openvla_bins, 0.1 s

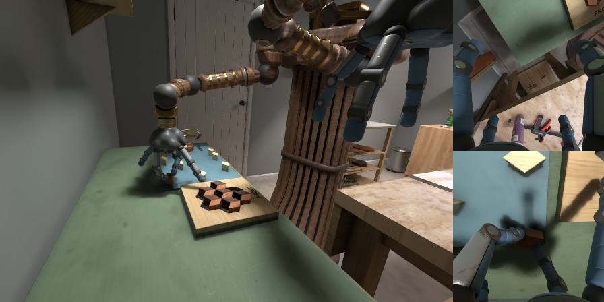R -216 85 779, -5 95 30, -43 25 -87, 26, tips 0 -23 179, 141 0 162, 0 22 178, -141 0 161. L 245 -43 315, -4 95 30, -59 -26 76, 195, tips 0 110 179, 110 0 179, 0 -110 179, -110 0 179. Base. Camera 377, 4 -95 -30

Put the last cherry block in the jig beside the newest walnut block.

129 120 125 128 128 128 14 128 128 128 128 128 128 128 128 128 129 128 129 128 128 128 128 128 128 255 128 128 128 128 128 128 128 128 128 128 128 128 128 128 128
